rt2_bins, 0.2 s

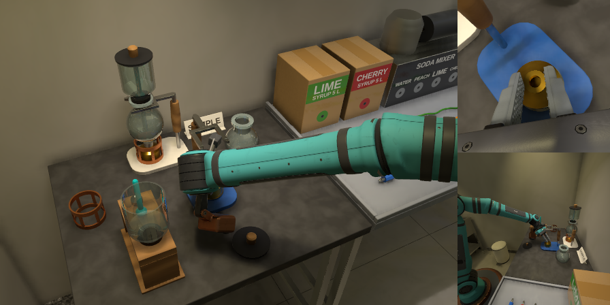R 757 120 71, 43 -52 -73, -77 -64 0, 24. Camera 201 623 811, 53 -54 -66, -71 -70 0

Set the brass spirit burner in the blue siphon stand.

0 128 127 127 129 127 128 157
